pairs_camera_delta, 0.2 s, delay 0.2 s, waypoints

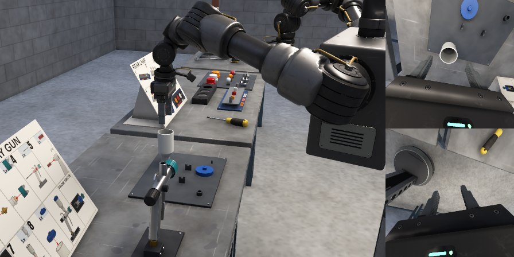R 337 -188 1555, -2 93 36, -30 -35 89, 52. L -90 -42 1351, -2 93 36, -18 35 -92, 80. Base. Camera 624, 2 -93 -36

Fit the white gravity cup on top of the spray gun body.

R: position x=+0 y=+0 z=+0 rotation rx=-0.4 ry=+0.0 rz=-0.1 | L: position x=-1 y=+22 z=+10 | base forward=+0 left=+0 turn_left=+0.0
